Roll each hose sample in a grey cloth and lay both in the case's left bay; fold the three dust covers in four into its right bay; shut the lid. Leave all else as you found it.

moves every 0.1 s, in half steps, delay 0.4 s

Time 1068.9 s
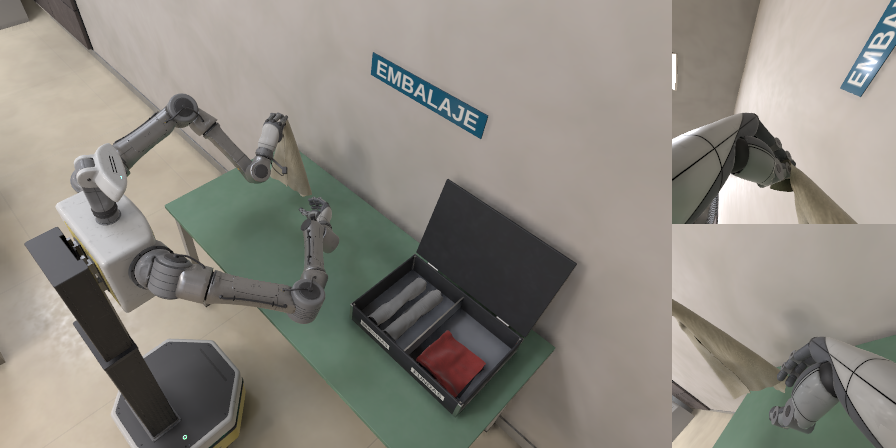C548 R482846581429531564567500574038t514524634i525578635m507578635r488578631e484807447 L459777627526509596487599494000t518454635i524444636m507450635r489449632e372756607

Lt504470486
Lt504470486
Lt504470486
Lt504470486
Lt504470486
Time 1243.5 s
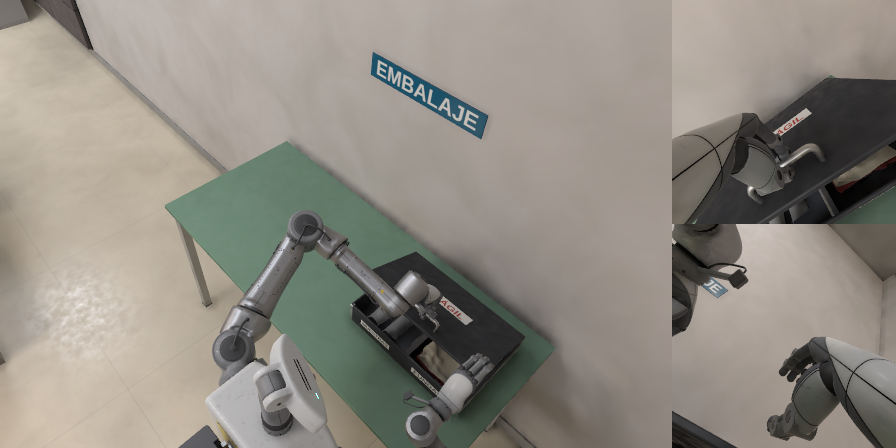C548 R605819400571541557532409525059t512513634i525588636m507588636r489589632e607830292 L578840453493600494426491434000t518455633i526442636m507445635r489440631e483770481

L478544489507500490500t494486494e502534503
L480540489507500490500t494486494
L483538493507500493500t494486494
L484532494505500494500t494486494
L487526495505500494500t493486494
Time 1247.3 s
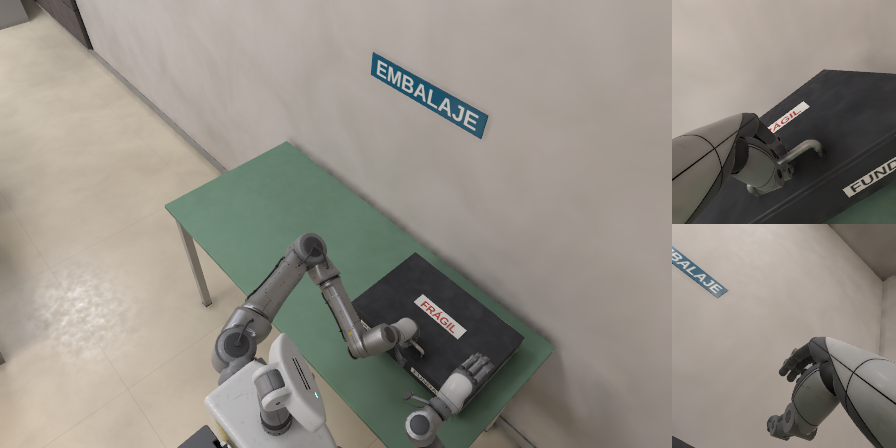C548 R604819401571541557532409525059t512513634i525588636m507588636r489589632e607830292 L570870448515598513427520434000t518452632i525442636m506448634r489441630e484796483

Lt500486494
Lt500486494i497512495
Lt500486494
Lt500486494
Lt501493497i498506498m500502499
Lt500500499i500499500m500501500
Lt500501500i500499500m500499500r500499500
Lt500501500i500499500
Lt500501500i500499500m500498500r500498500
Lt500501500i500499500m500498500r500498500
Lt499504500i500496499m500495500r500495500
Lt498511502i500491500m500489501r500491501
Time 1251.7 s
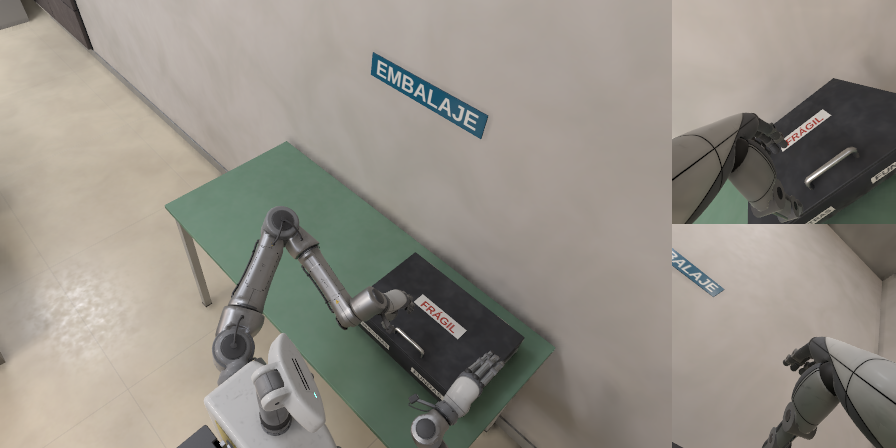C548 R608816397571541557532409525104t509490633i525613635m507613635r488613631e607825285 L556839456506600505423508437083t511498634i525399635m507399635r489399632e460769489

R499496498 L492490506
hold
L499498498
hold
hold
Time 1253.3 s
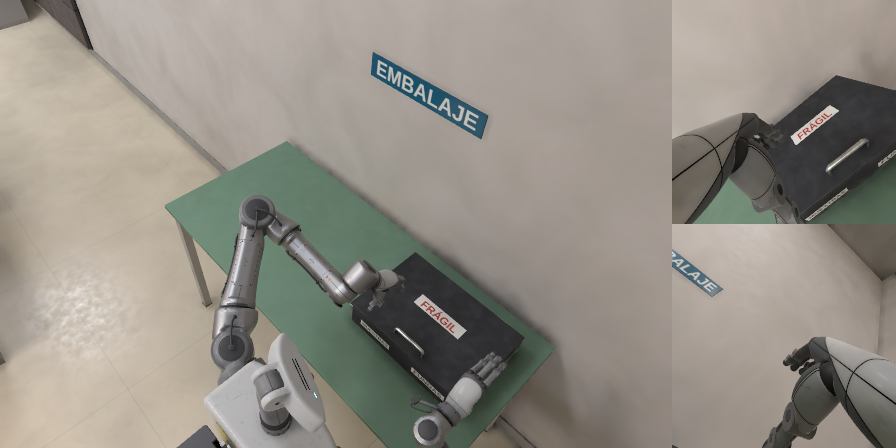C548 R609815396571541557532409525104t509490633i525613635m507613635r488613631e607824284 L548829463500600500421500439104t509510633i525388635m507388635r489387632e449761489

done
